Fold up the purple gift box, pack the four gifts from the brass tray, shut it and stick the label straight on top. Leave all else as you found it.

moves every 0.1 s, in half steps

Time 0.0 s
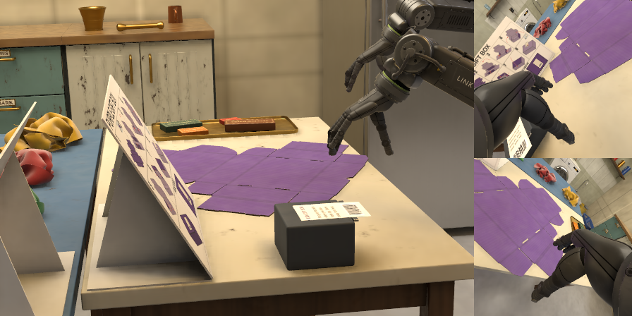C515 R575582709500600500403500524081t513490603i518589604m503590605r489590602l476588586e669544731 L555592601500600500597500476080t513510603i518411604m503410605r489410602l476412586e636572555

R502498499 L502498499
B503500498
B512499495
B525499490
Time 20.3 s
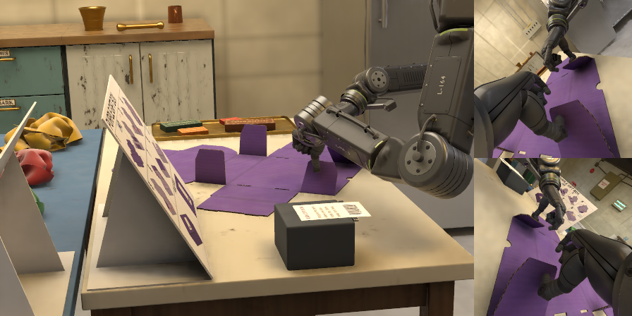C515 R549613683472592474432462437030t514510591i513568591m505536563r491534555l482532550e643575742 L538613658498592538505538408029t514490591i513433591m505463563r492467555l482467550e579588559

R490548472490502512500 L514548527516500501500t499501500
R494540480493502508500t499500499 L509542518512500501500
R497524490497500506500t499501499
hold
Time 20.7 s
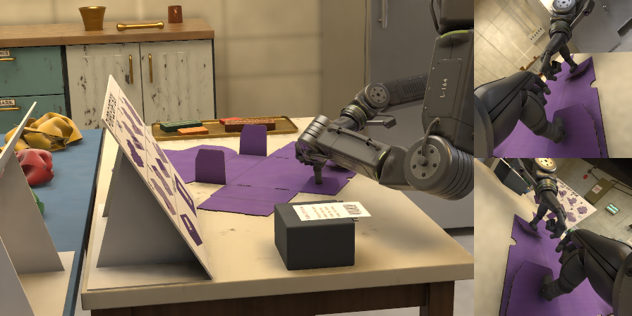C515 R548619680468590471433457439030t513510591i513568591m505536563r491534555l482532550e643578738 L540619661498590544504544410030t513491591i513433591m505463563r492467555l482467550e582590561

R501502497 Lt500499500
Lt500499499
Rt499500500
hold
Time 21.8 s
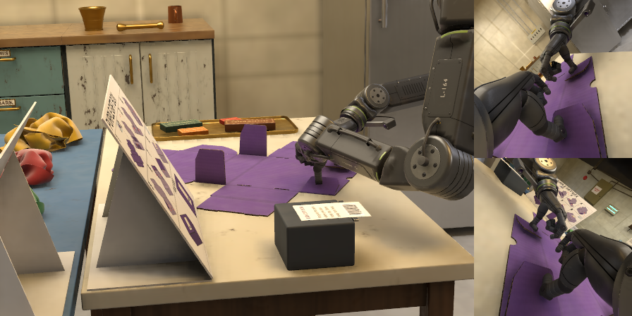C515 R548619680467590471434456439028t512511590i513568591m505536563r491534555l482532550e643579738 L540619661498590544504544410028t513489590i513433591m505463563r492467555l482467550e583590561

R502458504503500496500 L500458496496500500500
R505416509505500493500 L497416490491500500500e478494498
R509386525511500490500 L488388477485500501500
R511390542513498486500 L477390465482502500500
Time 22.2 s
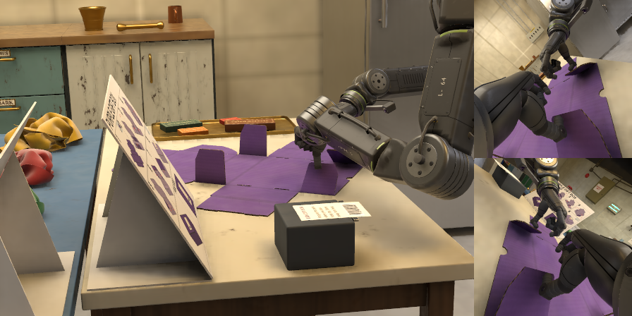C515 R548609682470592473432460438028t513511591i513568591m505536563r491534555l482532550e642576741 L539609659498592540504540408028t513489590i513433591m505463563r492467555l482467550e580589560

R497422572517490484500 L448422453478510500500
R478456595517480484500 L418456446477520499500
R465478613517474484500 L396478444478526500500e393442495
R461488620515474485500 L388486441479526500500e391424487
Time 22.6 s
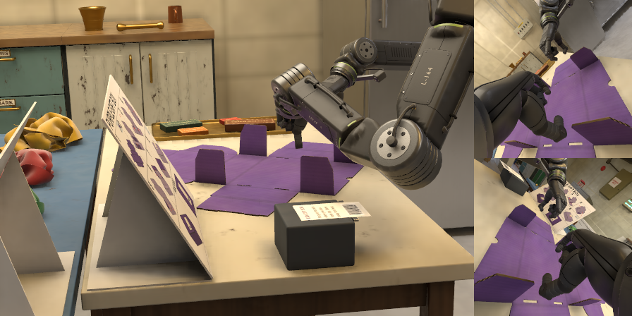C515 R546599696481596480435473429028t513511591i513568591m505536563r491534555l482532550e637567749 L527599651501596527496527404028t513489590i513433591m505463563r492467555l482467550e565582558

R476498621511480490500 L396498431485518501500e416426474
R492510622506490495500 L404510417e452442469
R503518622 L413520408
R507522625 L418522408e483466475
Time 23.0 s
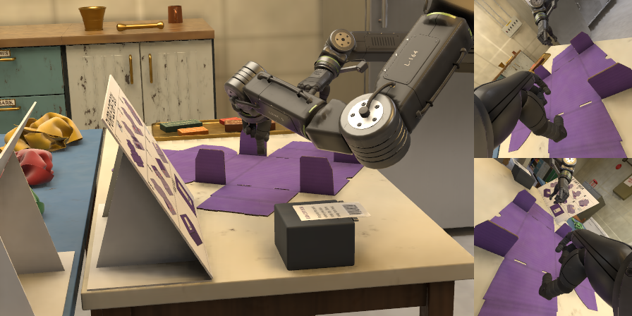C515 R543600717487598483441479422028t513511591i513568591m505536563r491534555l482532550e634562753 L510600637503598521488521403028t513489590i513433591m505463563r492467555l482467550e554571553

R507528625 L418526408e479466482
R507534621 L420532411e475464486
R512556600 L436556421e483476493
R517576575 L457576432e492494502
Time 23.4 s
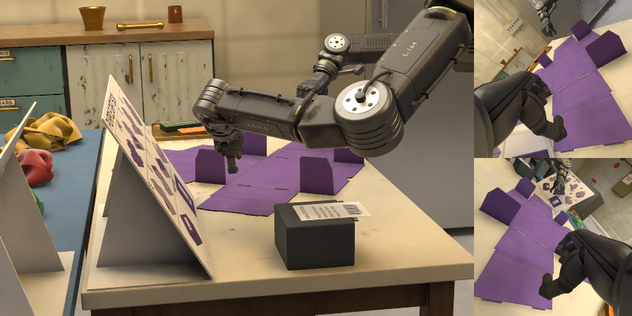C515 R544606738487598483441478423028t513511591i513568591m505536563r491534555l482532550e634561753 L496606622503598521488522403028t513489590i513433591m505463563r492467555l482467550e551566550

R516566544 L481566456
R510538519
hold
L502502499
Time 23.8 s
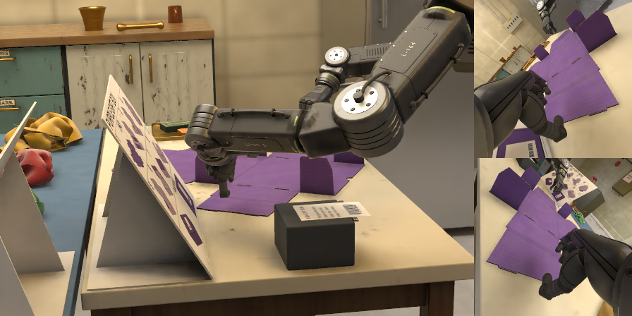C515 R546614744487598483440479423028t513511591i513568591m505536563r491534555l482532550e633563751 L494614617503598521488521403028t513489590i513433591m505463563r492467555l482467550e551566551

hold
R502500499
R502516499 L502514499
R503544496 L501544502500502500500
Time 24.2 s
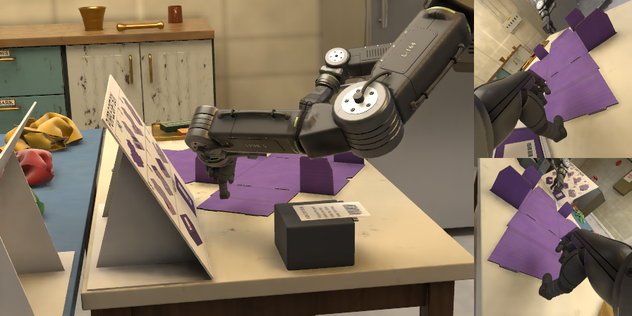C515 R546616744487598484440479423028t513511591i513568591m505536563r491534555l482532550e633563751 L494616617503598521488521403028t513489590i513433591m505463563r492467555l482467550e551567551

R502558495 L502558504
R500552496 L503552505
R500532496 L505532504
hold
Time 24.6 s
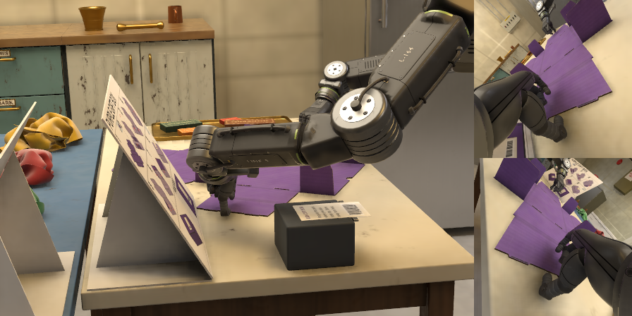C515 R546624743487598484440479423028t513511590i513568591m505536563r491534555l482532550e631567749 L494624618503598521487521403028t513489590i513433591m505463563r492467555l482467550e551570555

hold
Lt501500500
R502502499499500498500
hold
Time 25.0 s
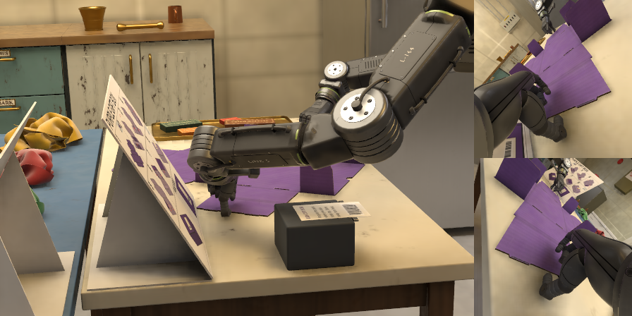C515 R546624743487598484440479423028t512512590i513568591m505536563r491534555l482532550e631567748 L494624618503598521487521403028t513489590i513433591m505463563r492467555l482467550e551570555

Rt501499500
R501502497
R499502494 L503500505500500500500t501501500
R498502488 L505500509
R496502484 L507500514
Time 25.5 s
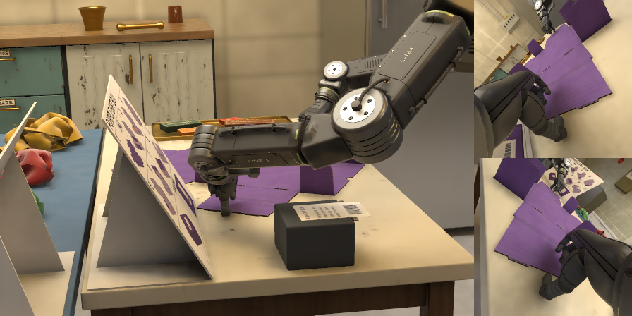C515 R546624742488598484440480423029t513511590i513568591m505536563r491534555l482532550e631567748 L494624619503598520487520403029t513489590i513433591m505463563r492467555l482467550e551570555

R495500482 L507498514
R497494486 L507492512
R498486488t501500500 L505484509
R499476489 L506474508
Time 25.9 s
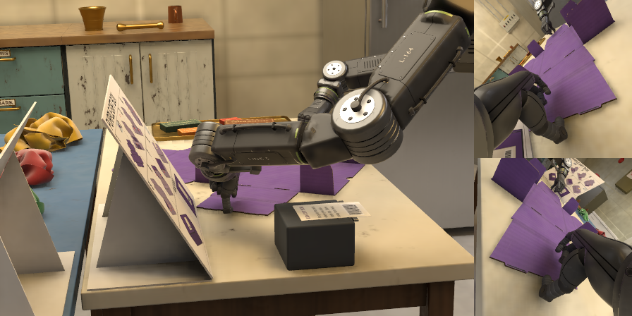C515 R545623741488598484440480422031t512509591i513568591m505536563r491534555l482532550e631567748 L495623620503598520487520403031t513491591i513433591m505463563r492467555l482467550e551570555

R498466488 L506468508
R496462484t502503499 L509462513t501497499
R494460480 L509460518t501496499
R491458473t502505498 L511458526
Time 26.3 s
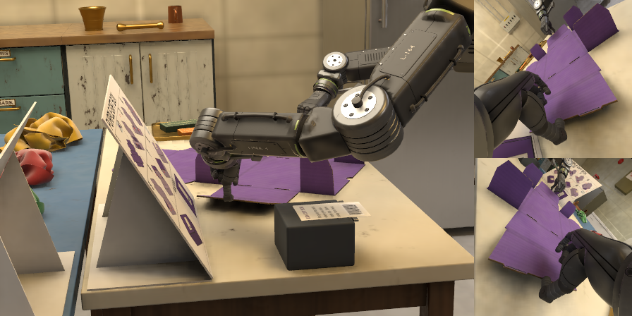C515 R544617739488598484440480422032t512507592i513568591m505536563r491534555l482532550e632565750 L496616622502598520487520403032t512492592i513433591m505463563r492467555l482467550e551568553

R488456468t502506498 L514458531t502494498
R485458458 L519458540
R481462451t503507497 L521462548t502493498
R476468442 L523468556t502493498
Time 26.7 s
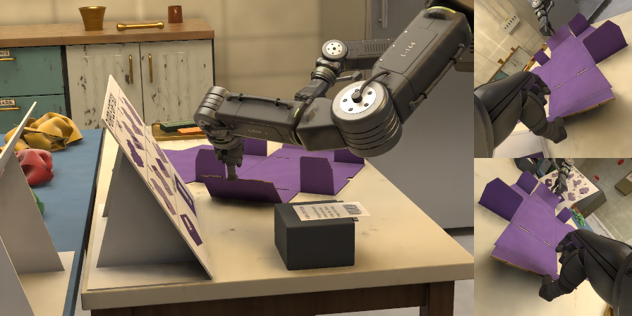C515 R543609735488598485440481422030t512510591i513568591m505536563r491534555l482532550e632563751 L498609626502598519487519403030t512490591i513433591m505463563r492467555l482467550e550567553

R474476437t503506498 L525476561
R472486433 L527486565
R473494435 L527492565
R475500434t500498500 L527500565t501501500
